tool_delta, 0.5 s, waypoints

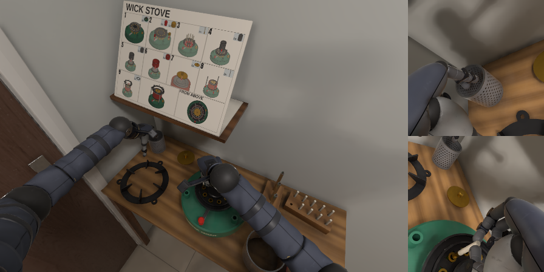R 1 600 371, -3 100 10, -29 -10 95, 0, tips 17 35 106, 19 54 108, 6 44 68, -10 41 61, -21 40 55. L -237 638 565, 0 100 0, -22 0 -98, 94, tips 15 8 124, 24 -102 126, 6 -102 126, -10 -40 66, -22 -39 60. Base. Camera 770, 0 72 69, 100 0 0

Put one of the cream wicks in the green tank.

R500498505t500502499i500498499m500500500r500500500l500500500 L500500500500500500499t500500500i500500500m500499500r499500500l500500500 B500500500
